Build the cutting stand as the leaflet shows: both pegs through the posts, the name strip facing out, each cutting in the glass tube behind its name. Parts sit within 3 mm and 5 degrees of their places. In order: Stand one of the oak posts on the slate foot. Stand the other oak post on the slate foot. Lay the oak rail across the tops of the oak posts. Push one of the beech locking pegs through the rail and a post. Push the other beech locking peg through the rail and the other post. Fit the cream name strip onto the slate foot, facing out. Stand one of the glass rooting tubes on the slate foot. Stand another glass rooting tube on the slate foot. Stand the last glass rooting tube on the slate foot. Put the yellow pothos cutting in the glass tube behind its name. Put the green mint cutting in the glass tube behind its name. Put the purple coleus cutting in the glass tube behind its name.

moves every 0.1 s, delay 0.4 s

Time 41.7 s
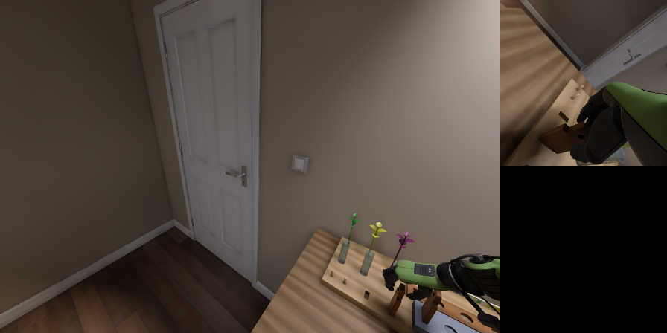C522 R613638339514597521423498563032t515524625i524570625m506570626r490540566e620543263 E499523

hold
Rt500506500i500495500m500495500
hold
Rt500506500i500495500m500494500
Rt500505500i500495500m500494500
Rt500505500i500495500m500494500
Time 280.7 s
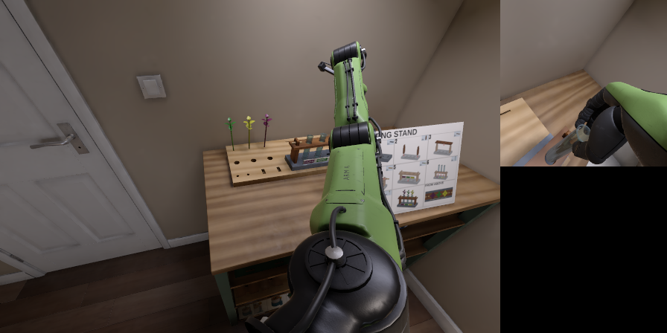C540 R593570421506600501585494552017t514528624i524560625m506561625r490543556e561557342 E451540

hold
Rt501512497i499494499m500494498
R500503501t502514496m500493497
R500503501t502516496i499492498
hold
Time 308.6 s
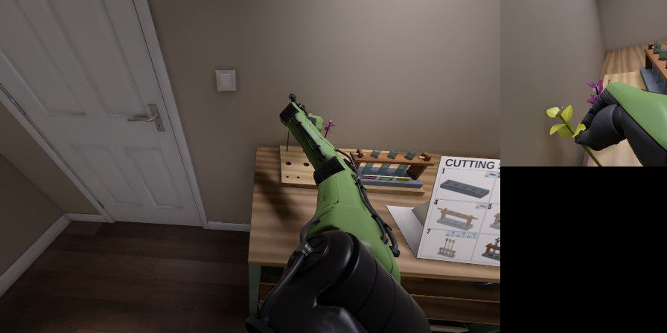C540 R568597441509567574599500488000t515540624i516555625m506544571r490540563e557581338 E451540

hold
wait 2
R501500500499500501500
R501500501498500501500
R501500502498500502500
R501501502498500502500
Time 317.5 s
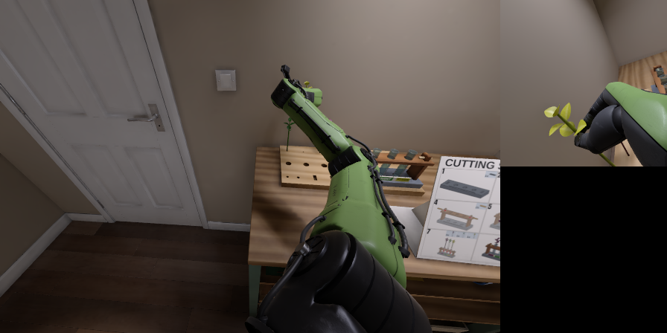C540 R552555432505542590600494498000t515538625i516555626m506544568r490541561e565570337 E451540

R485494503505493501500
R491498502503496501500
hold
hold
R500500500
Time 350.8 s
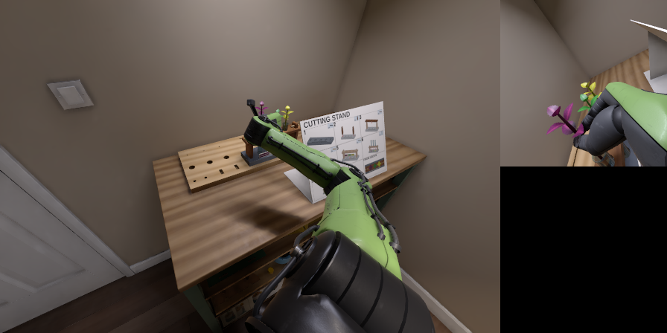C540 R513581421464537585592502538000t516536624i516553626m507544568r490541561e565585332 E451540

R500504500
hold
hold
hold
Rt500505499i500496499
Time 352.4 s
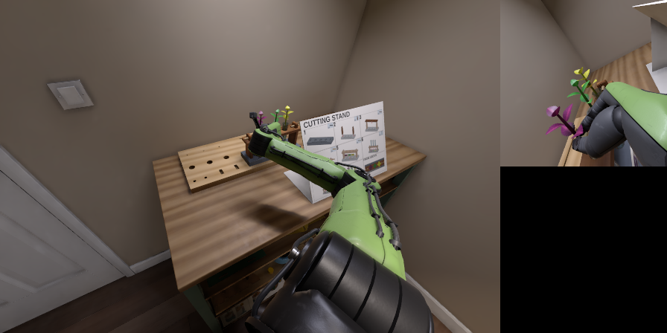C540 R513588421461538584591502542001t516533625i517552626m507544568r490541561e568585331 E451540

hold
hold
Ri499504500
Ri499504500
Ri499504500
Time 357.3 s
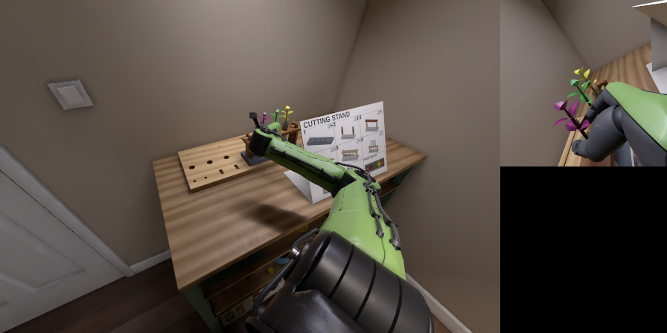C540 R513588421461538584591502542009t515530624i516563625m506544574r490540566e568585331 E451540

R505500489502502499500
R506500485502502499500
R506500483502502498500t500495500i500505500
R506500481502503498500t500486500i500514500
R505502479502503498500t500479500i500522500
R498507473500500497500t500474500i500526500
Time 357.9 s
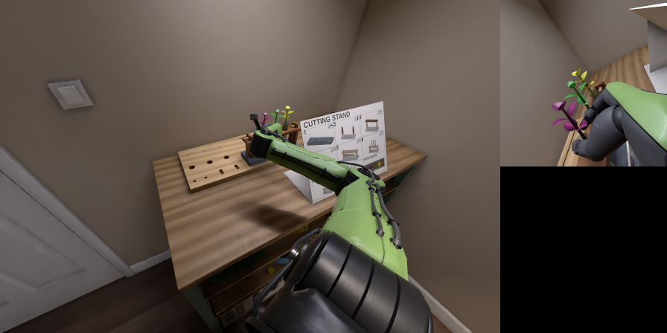C540 R514588418462536585591501540009t515530624i516563625m506544574r490540566e571581330 E451540

R489513465496496495500
R481518457492492492500i500510500
R477520453490489491500
R481517455491490492500
R486513460493491494500
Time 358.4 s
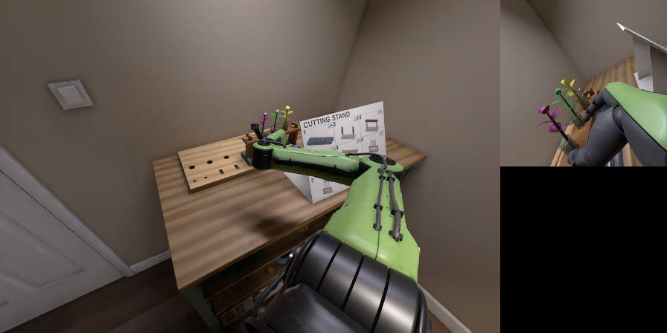C540 R515590406466536587592496539045t515506624i516589626m506544574r490540566e576572329 E451540

R491509470495494496500
R495505480497496497500
R498503490
hold
hold
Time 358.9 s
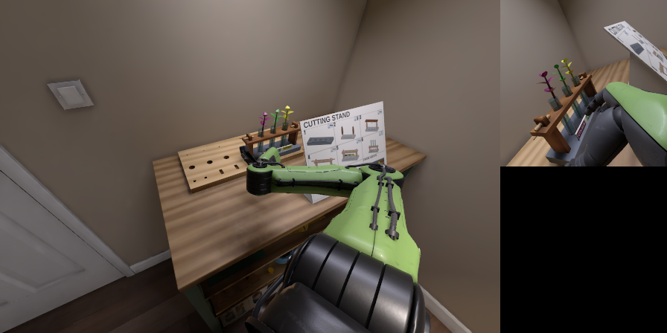C540 R506599383458553574584490554055t515499624i515595626m506544574r490540566e577578327 E451540

R499500500
R499500500500500500500t500506500i500496500
R500499502t500513500i500489500
R500498504500501501500t500513500i500489500
R501498506501502501500t500512500i500489500
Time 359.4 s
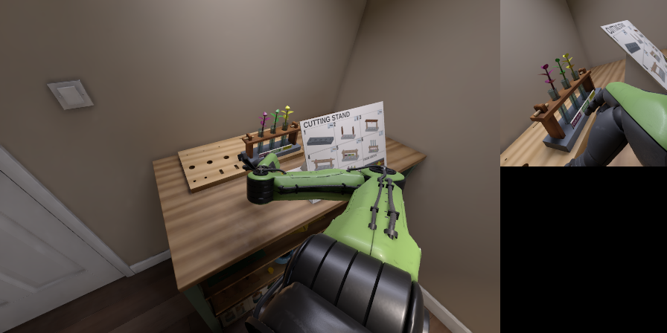C540 R506600379457555572582490556055t515499624i515595626m506544574r490540566e577579326 E451540

R501498508501502502500t500511500i500489500
R502497510501502502500t500510500i500488500
R502496511502503502500t500509500i500488500
R503495513502504503500t500508500i500488500
R504494515502504503500t500509500i500494500
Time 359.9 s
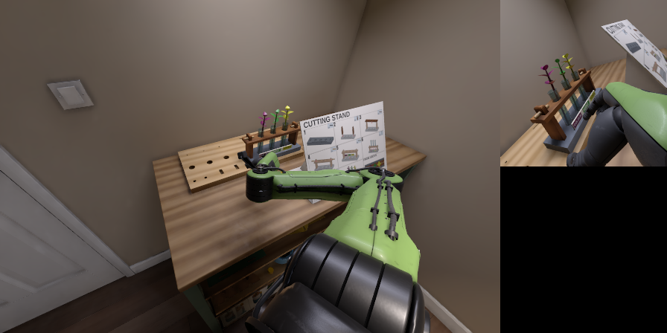C540 R506599381458554573583491555034t515514624i516581626m506544574r490540566e577580326 E451540

R505493517503505504500t500502500i500495500
R506492519503506505500t500503500
R507492520503506505500i500496499
R509491520503506505500t500504499i500494498m500500498r500500498
R510489520504507505500t500501500i500498500m500499500r501500500
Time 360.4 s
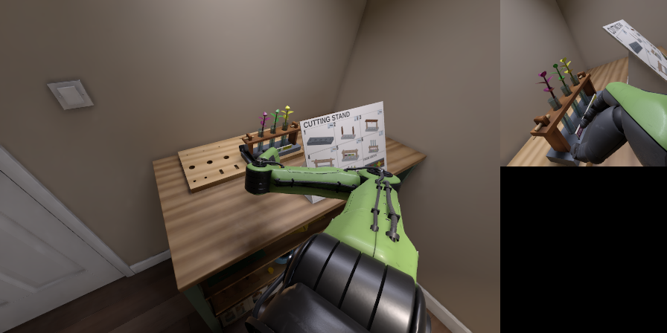C540 R508597388460549577587493549012t515527624i516566626m506544574r490540566e576580327 E451540

R511489519504507505500t500503499i500497499m500500499r500500499
R511490518504507505500m500500498r500501498
R510491516503506505500t499500500i499502500m500500501r500500501
R509492515503505505500i499504501
R508494513502505504500
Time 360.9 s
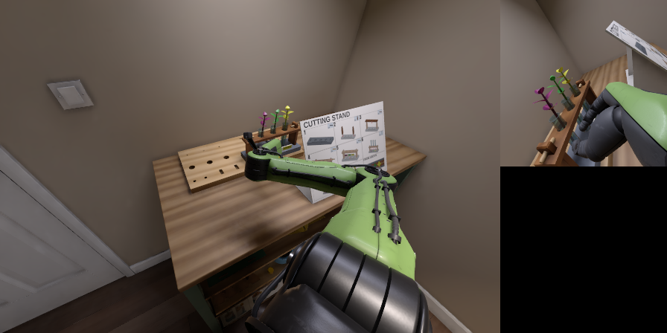C540 R512592399466541584592499538007t515530624i516561625m506543573r490540565e574580329 E451540

R506495512501504503500t500500501
R504497511501502503500
R502498510501501502500
R501499508
R500499506500500501500
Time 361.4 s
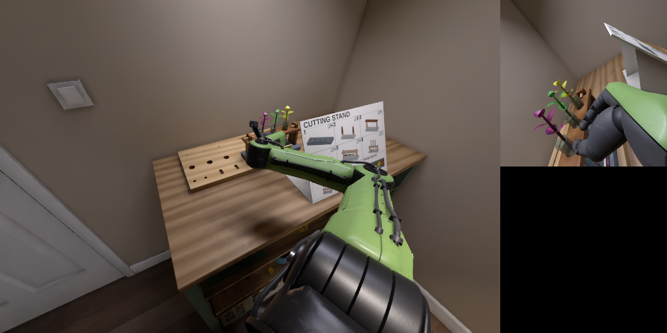C540 R517588408471535589596505529008t515530624i515563625m506543574r490540566e572581330 E451540

R499500504
R499500502
R499500501500500500500
R500500500
hold
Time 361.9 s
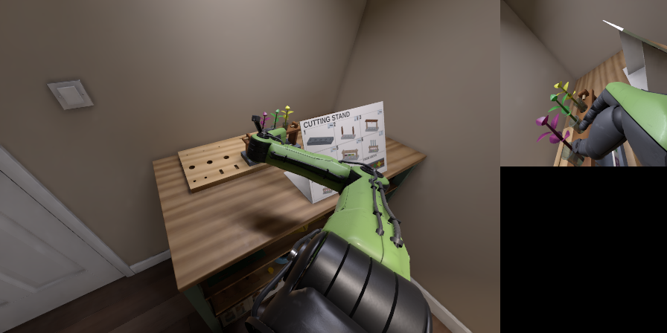C540 R518587412471533590596508528007t515531625i515563625m506543574r490540566e571582330 E451540

R499500500
R497500504499499500500
R496501509498498501500
R495502513498498501500
R495502513498498501500
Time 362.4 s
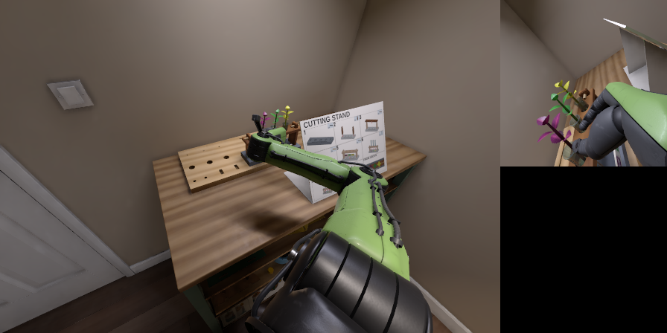C540 R518587413471533590596509528007t515531625i515563625m506543574r490540566e570582330 E451540

R495501512499498501500
R496501510499498501500
R497500506
R499500502
hold
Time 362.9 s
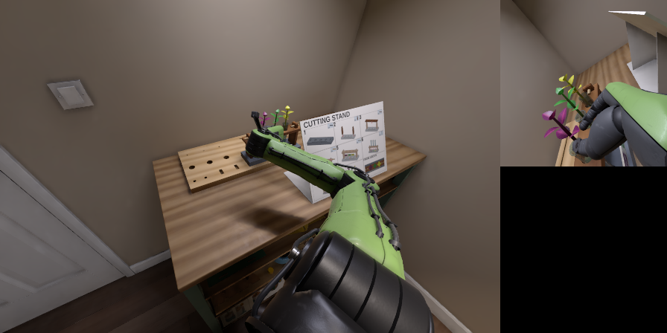C540 R515588418468536588595511530007t515531625i515563625m506543574r490540566e566587331 E451540

Rt500506499i500497500
Ri500496500
Rt500506500i500495500
Rt500504500i500495500
Rt500503500i500495500
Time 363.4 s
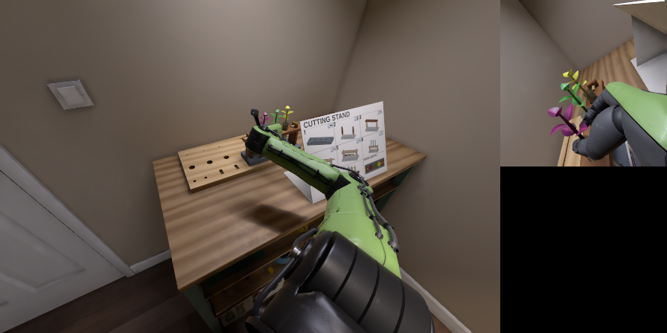C540 R515588421466536587594512532006t515531625i515563625m506543574r490540566e565588331 E451540

Rt500504500i500495500
Rt500504500i501495500
Rt500502499i500497499
Rt501504498i501496498m500500498r500500498
Rt501505498i501495498m500500497r500500497
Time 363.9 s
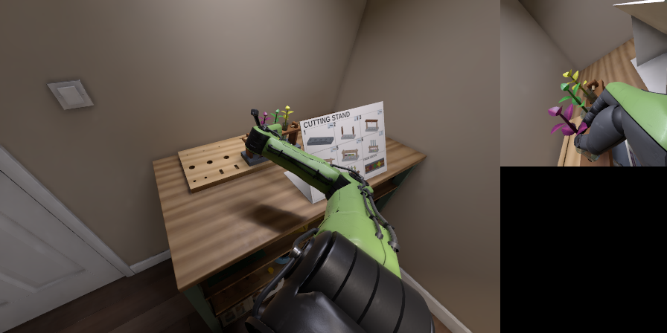C540 R515588421466536587594512532000t515538624i516556626m506543574r490540566e565588331 E451540

Rt501507498i501494498
Rm500500497r500500497
hold
R499500500t500506499m500500497r500501498
R499499500501498499500
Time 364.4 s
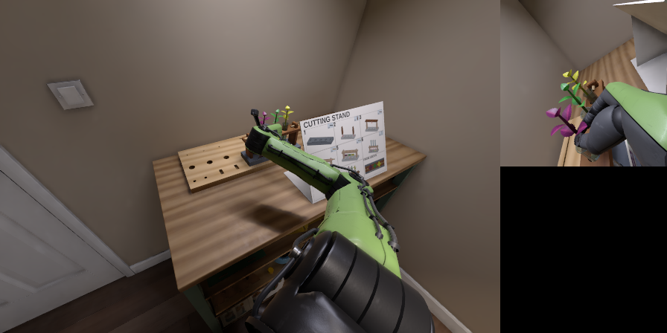C540 R515588421466536587594512532000t515539624i516555626m506544572r490540564e565588331 E451540

R498498500502497497500
R498498499502496496500
R497499499501495496500
R497499500502495496500
R497500500502495496500
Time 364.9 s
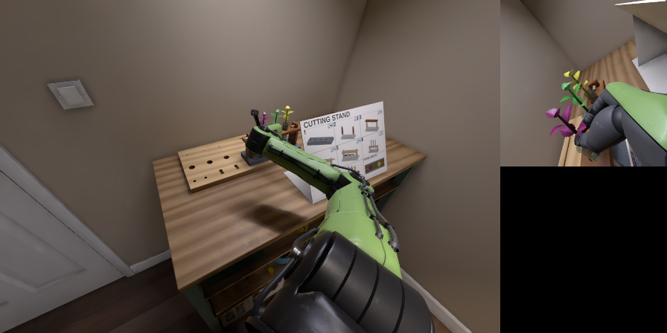C540 R514588421465535587594510534000t515539625i516554626m506544568r490541561e566587331 E451540

R497500499501496496500i501496499r499500499
R497500499501496497500
R498501500501497498500
R499502500501498498500
R500502500500499499500
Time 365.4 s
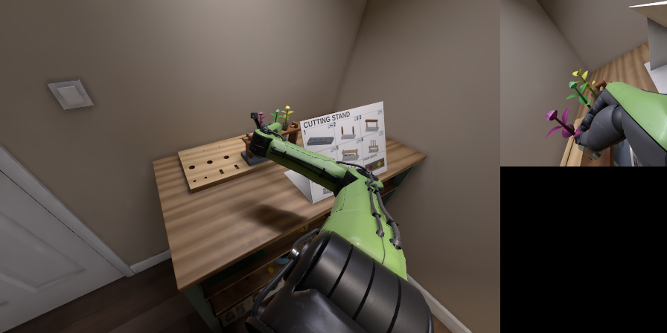C540 R513587420460536584591502542000t515541624i517553625m506544568r490541561e569584330 E451540

hold
hold
hold
hold
hold
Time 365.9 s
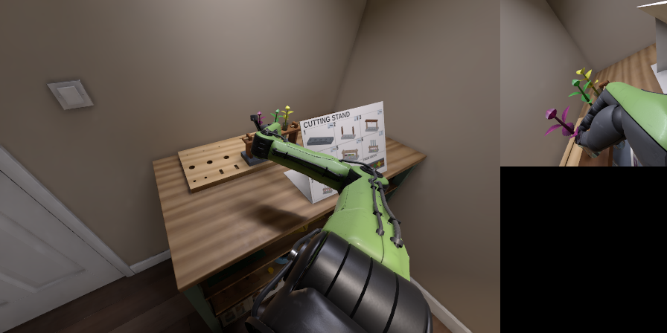C540 R512588420458536583589499545000t515541624i517552625m506544568r489541560e571582330 E451540

R499499500
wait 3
Rt501503499i500497499r500500501
Rt500498500i499502500m500500503r501500503
Rt500492500i498508500m500500505r501499505
Rt500491500i498510500m500500502r500499505
Ri499508500m500500502
Rt500495500m500500502
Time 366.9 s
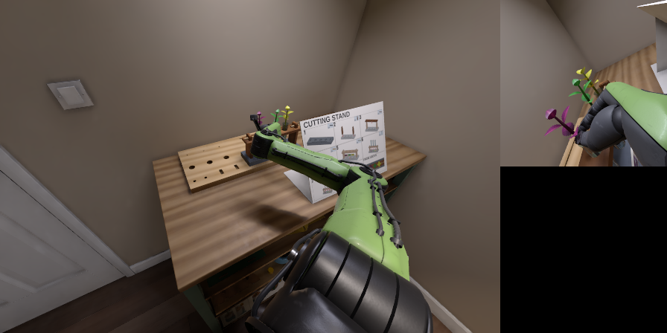C540 R512588420458536583589499545000t515540624i517553625m506543569r490541561e570582330 E451540

hold
Rt501498500
Rt501498500
Rt500499500
hold
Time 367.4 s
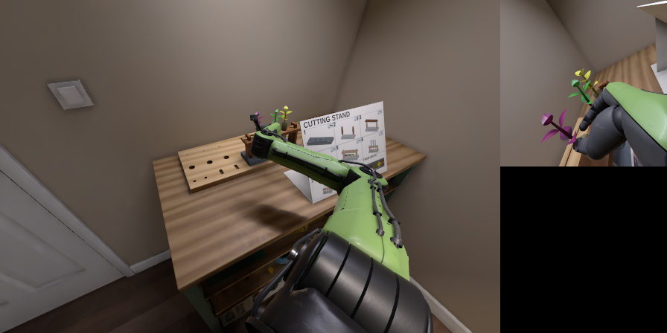C540 R512588420458536583589499545006t515532624i515562625m506544574r490540566e570582330 E451540

Rt500501500
hold
hold
hold
hold
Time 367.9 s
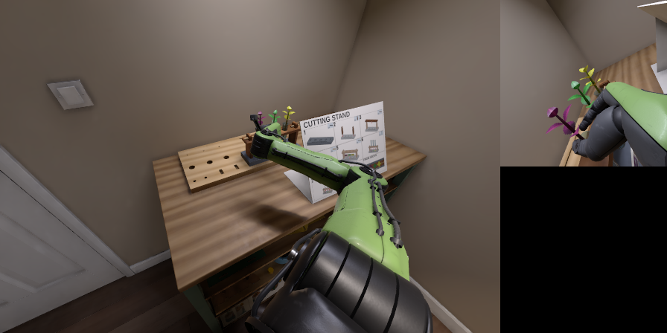C540 R512588420458536583589499545007t515530624i515562625m506544574r490540566e570582330 E451540

hold
R502499496501500500500
R503499492502501499500
R504497490
R504496490502502499500
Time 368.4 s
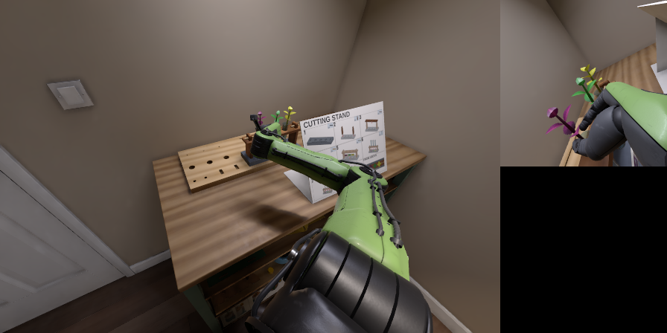C540 R512588420458536583589499545006t515531624i515562625m506544574r490540566e570582330 E451540

R505494488503503499500
R505493484503504498500
R502496478501504497500
R498502473499502496500t500495500i500505500
R492510470497498496500t500487500i500514500
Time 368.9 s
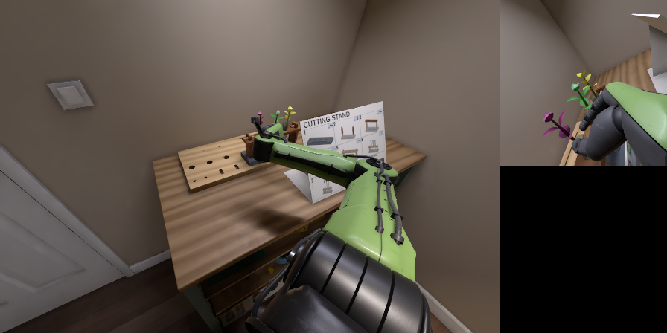C540 R514586415461534586590496542006t515531624i515562625m506544574r490540566e575574330 E451540

R487517469494495495500t500479500i500521500
R483523464491493495500t500474500i500526500
R483525459490491494500t500479500i500520500
R486521459492492494500
R490515464493493495500
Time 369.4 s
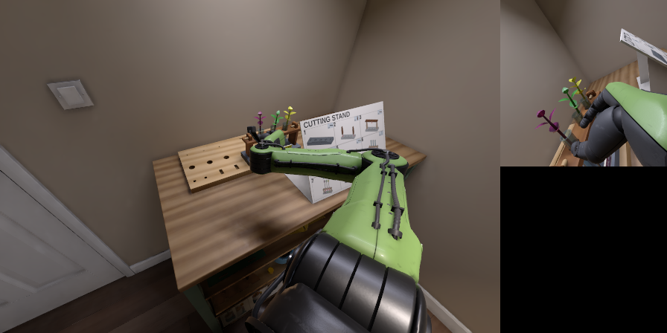C540 R512589401463539585590491543024t515520624i516574625m506544574r490540566e576571330 E451540

R493510472495495497500
R496507482497497498500
R498503491
R499501497499499499500
hold
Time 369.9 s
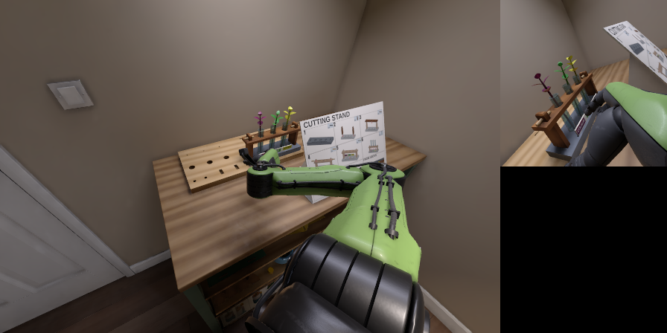C540 R506599382457553573583490555055t515499624i515594625m506544574r490540566e577577327 E451540

hold
hold
hold
hold
hold
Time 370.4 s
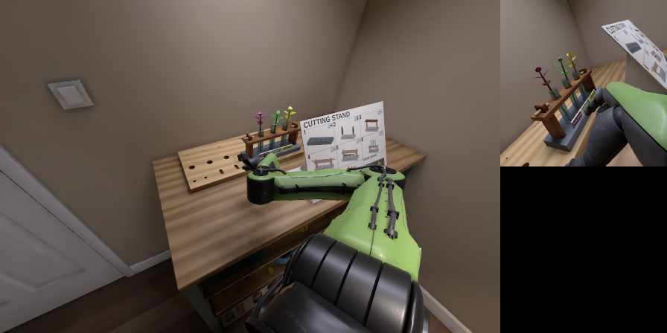C540 R505600379457555572582490557055t515499624i515594625m506544574r490540566e578578326 E451540

hold
hold
hold
hold
hold
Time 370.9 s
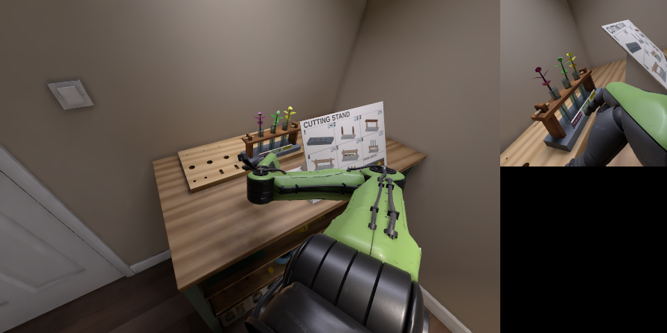C540 R505600379457555572582490557055t515499624i515594625m506544574r490540566e578578326 E451540

hold
hold
hold
hold
hold
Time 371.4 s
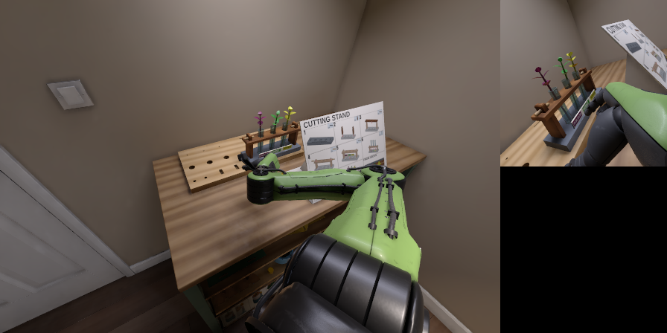C540 R505600379457555572582490557055t515499624i515594625m506544574r490540566e578578326 E451540

done
